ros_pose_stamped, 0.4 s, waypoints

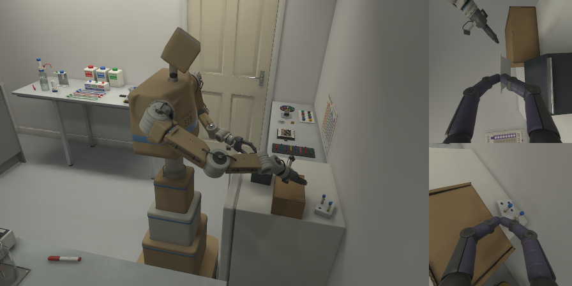R 658 -85 160, 67 43 -60, 71 -62 34, 0, tips 0 -8 146, 0 6 147. L 419 123 164, 86 -50 -9, -8 2 -100, 0, tips 0 7 145, 0 -5 146. Base. Camera 444 -1260 991, -15 86 -49, 98 20 4
right_pose: {position: {x: 0.6584, y: -0.0848, z: 0.1598}, orientation: {x: -0.783, y: -0.435, z: -0.444, w: 0.029}}
right_gripper: {position: 0.0000}
right_thumb: {thumb_x: 0.0000, thumb_y: -0.0075, thumb_z: 0.1461}
right_index: {index_x: 0.0000, index_y: 0.0055, index_z: 0.1467}
left_pose: {position: {x: 0.4190, y: 0.1226, z: 0.1637}, orientation: {x: -0.376, y: 0.634, z: -0.589, w: 0.332}}
left_gripper: {position: 0.0000}
left_thumb: {thumb_x: 0.0000, thumb_y: 0.0069, thumb_z: 0.1451}
left_index: {index_x: 0.0000, index_y: -0.0052, index_z: 0.1462}
base: {forward: 0.0000, left: 0.0000, turn_left: 0.000}

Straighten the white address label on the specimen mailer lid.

right_pose: {position: {x: 0.6587, y: -0.0853, z: 0.1597}, orientation: {x: -0.783, y: -0.435, z: -0.444, w: 0.029}}
right_gripper: {position: 0.0004}
right_thumb: {thumb_x: 0.0000, thumb_y: -0.0058, thumb_z: 0.1441}
right_index: {index_x: 0.0000, index_y: 0.0015, index_z: 0.1447}
left_pose: {position: {x: 0.4806, y: 0.0636, z: 0.2070}, orientation: {x: -0.401, y: 0.644, z: -0.570, w: 0.315}}
left_thumb: {thumb_x: 0.0000, thumb_y: -0.0005, thumb_z: 0.1415}
left_index: {index_x: 0.0000, index_y: 0.0066, index_z: 0.1401}
